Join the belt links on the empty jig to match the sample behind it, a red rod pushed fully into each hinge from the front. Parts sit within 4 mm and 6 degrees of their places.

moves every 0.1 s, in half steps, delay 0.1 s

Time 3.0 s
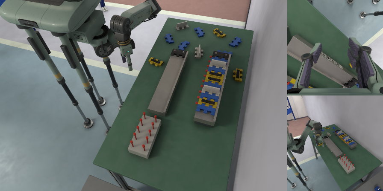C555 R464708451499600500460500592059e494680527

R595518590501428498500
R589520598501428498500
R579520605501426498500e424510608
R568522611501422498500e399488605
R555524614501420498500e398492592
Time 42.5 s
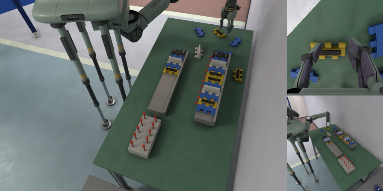C555 R615748555500600500549500413060e529693583

R498524499
R498532499
R498528499
R500518500
hold
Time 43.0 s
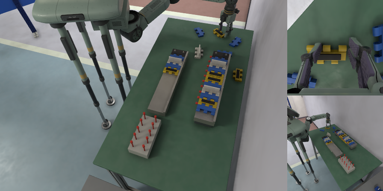C555 R614754555500600500548500413060e529695584

R500502500
R500500500500500500484
hold
hold
hold
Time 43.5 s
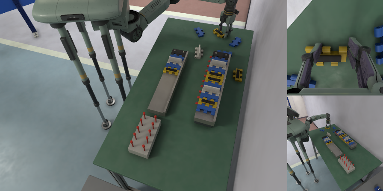C555 R614755555500600500549500413058e529696584

hold
hold
hold
hold
R496492498500502500500
R494480495500504500500
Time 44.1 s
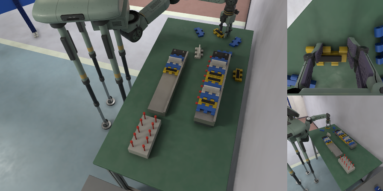C555 R614755555500600500549500413053e529696585

R486458487500510500500
R477444478500516500500
R463438465500524500500
R448440450499534502500
R434452434499544502500
